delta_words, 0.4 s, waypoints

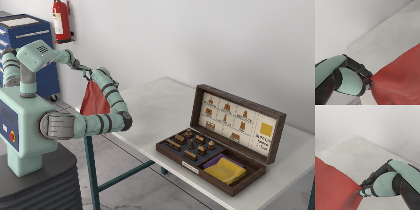R -276 768 1767, -26 90 35, 75 -4 66, 0, tips 12 37 105, 18 42 105, 3 40 106. L -424 768 1940, 19 97 -18, -76 3 -65, 0, tips 13 -45 100, 19 -47 105, 4 -44 105. Base. Camera 953, -1 43 90, 100 3 0

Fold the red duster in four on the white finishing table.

R right 26 down 22 away 22 tipaway 0 open 1t504523490i498484492m501492495 L right 25 down 23 away 23 ccw 1 tipright 1t505481487i497520489m500509495 B499499500
